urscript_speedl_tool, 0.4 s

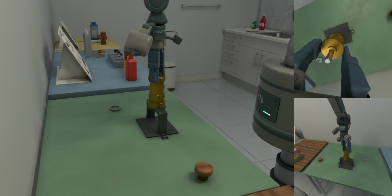R 27 247 820, 0 100 0, -31 0 -95, 57. Base. Camera 443, 0 36 93, 100 0 0

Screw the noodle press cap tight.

speedl(in_tool([-0.016, -0.004, 0.001, 0.01, 0.00, 0.54]), a=5)
rq_move(121)
set_base([0.000, 0.000, 0.000])
